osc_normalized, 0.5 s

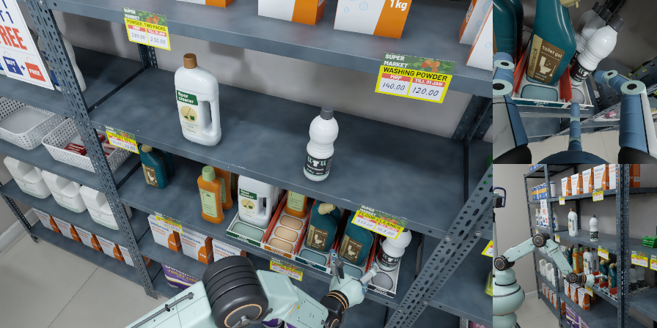R 599 -464 116, 92 -28 -26, -29 -96 0, 105, tips 0 -99 138, 36 20 147, -36 21 147. Base. Camera -39 -378 1071, 66 30 -69, 41 -91 0

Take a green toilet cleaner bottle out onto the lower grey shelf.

[0.296, -0.032, -0.007, 0.000, 0.001, -0.014, -0.48, 0.000, 0.000, 0.000, 0.000, 0.000, 0.000, 0.000, 0.000, 0.000, 0.000, 0.000, 0.000]
